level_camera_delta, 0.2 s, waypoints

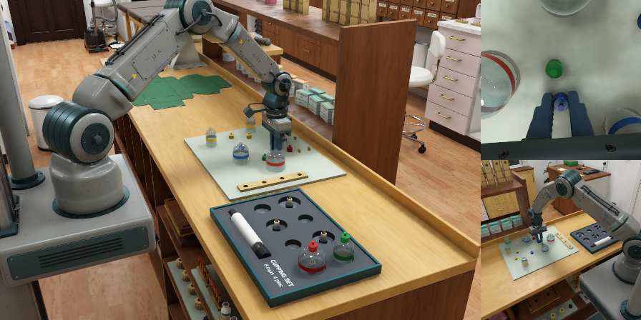R 96 625 1327, 0 100 0, -37 0 93, 17. Base. Camera 649, -1 44 90, 100 2 0

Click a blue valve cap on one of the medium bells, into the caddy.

R501467503500499499483 B500500500
